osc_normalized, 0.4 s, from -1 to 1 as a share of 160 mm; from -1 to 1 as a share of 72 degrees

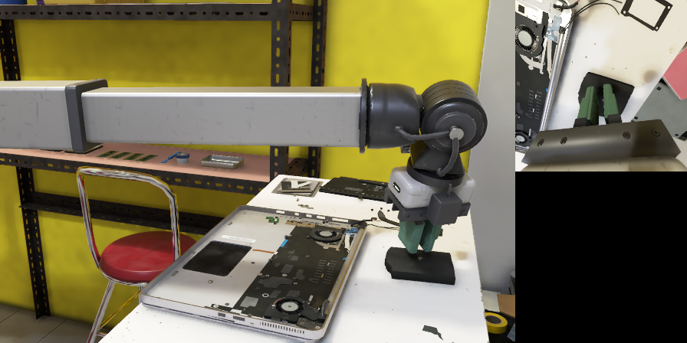R 500 1020 40, -26 4 -97, 12 99 1, 12. Camera 1028 590 324, -90 33 -28, 35 94 1

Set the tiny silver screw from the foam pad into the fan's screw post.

[0.006, 0.003, -0.051, 0.000, 0.000, 0.000, 0.75]
